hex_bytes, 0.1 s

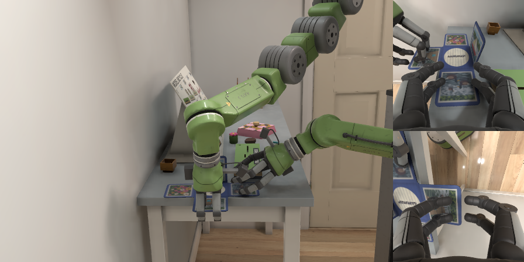R 10 462 897, 2 97 23, -7 23 -97, 20, tips 18 -18 130, 18 18 131, -18 18 131, -18 -18 130. L 95 429 1014, -85 51 10, 11 0 99, 55, tips 18 36 147, 18 -36 147, -18 -35 146, -18 35 146. Base. Camera 457, -1 27 96, 100 5 0

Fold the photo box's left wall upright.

8047E3800800800800D688008008008008008008008008008008008008008008008008008008FB8008008008008008008007F2805800800800800800800
